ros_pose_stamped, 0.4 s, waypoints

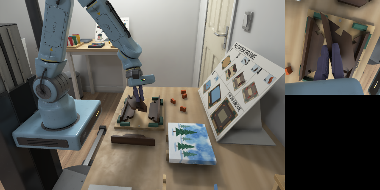R 430 -23 897, 22 -45 -87, -90 -44 0, 7. Camera 525 -696 1249, -11 89 -44, 99 11 -3
pose: {position: {x: 0.4300, y: -0.0228, z: 0.8974}, orientation: {x: 0.820, y: -0.511, z: 0.220, w: 0.135}}
gripper: {position: 0.0065}

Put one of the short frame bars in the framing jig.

pose: {position: {x: 0.4391, y: 0.0553, z: 0.8908}, orientation: {x: 0.935, y: -0.240, z: 0.252, w: 0.062}}
gripper: {position: 0.0009}
